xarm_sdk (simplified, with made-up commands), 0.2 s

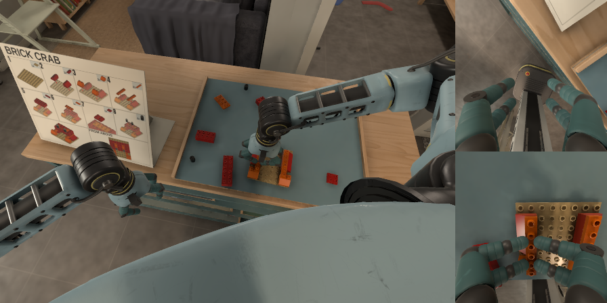R 336 -203 865, 2 1 -100, -55 -84 -2, 6, tips 19 -11 108, 19 11 108, -19 11 108, -19 -11 108. L 317 146 897, 0 0 -100, 32 -95 0, 49, tips 18 33 131, 19 -33 131, -19 -33 131, -19 33 131. Base. Head -19 63. Camera 112 -21 1446, 43 -15 -89, -33 -95 0
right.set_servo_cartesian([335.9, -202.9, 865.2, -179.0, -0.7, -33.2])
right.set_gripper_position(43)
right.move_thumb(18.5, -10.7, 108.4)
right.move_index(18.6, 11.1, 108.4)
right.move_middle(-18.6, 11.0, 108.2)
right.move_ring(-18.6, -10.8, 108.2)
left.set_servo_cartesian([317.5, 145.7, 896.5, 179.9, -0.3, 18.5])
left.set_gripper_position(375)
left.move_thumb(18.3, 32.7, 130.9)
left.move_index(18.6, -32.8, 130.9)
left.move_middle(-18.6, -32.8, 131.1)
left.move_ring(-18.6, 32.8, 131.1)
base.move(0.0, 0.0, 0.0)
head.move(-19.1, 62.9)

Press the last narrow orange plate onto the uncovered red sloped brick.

right.set_servo_cartesian([333.9, -202.7, 861.6, -179.0, -0.7, -33.2])
right.set_gripper_position(0)
right.move_thumb(18.5, -8.7, 107.3)
right.move_index(18.6, 8.5, 106.2)
right.move_middle(-18.6, 8.4, 106.2)
right.move_ring(-18.6, -7.6, 106.1)
left.set_servo_cartesian([317.6, 145.9, 896.7, 179.9, -0.3, 18.5])
left.set_gripper_position(378)
left.move_thumb(18.3, 32.9, 130.9)
left.move_index(18.6, -33.0, 130.2)
left.move_middle(-18.6, -33.4, 131.1)
left.move_ring(-18.6, 33.5, 131.2)
